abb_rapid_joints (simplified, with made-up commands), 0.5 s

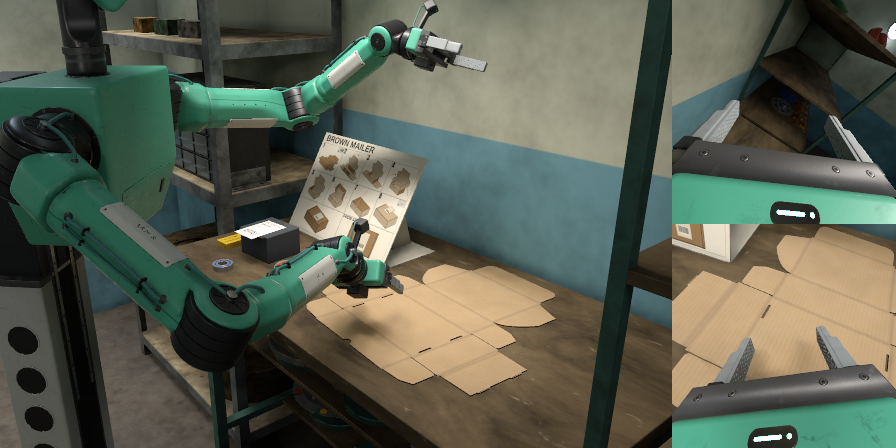R joints 60 24 -86 98 41 -37 9, 596 96 64, 40 67 -63, 92 -33 22, 80. L joints 76 48 -48 95 73 -41 30, 765 221 533, 80 -58 -15, -49 -78 37, 110. Torso joints 705. Base. Camera 663 -1138 669, -12 93 -35, 99 12 -1
T_ROB_R: MoveAbsJ [59.7,23.9,-86.3,97.9,41.4,-36.6,9.0], v10, fine, tool0;
T_ROB_R: g_MoveTo 80.0;
T_ROB_L: MoveAbsJ [76.1,47.7,-47.9,95.4,72.6,-40.8,30.3], v10, fine, tool0;
T_ROB_L: g_MoveTo 110.0;
Set_torso [705.4];
Set_base [0.0,0.0,0.0];

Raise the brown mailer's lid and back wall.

T_ROB_R: MoveAbsJ [58.7,19.5,-84.7,92.6,48.7,-43.1,15.9], v60, fine, tool0;
T_ROB_L: MoveAbsJ [80.3,35.9,-61.6,80.8,80.2,-62.1,-1.9], v400, fine, tool0;
Set_base [0.1,0.0,0.0];
